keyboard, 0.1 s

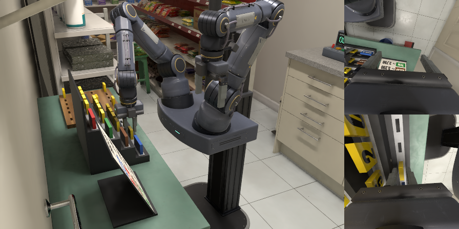R -174 656 1165, 0 100 0, 92 0 39, 26. L 117 393 911, 0 100 0, 49 0 -87, 110. Base. Camera 724, 0 45 89, 100 0 0

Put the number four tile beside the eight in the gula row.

R> r5
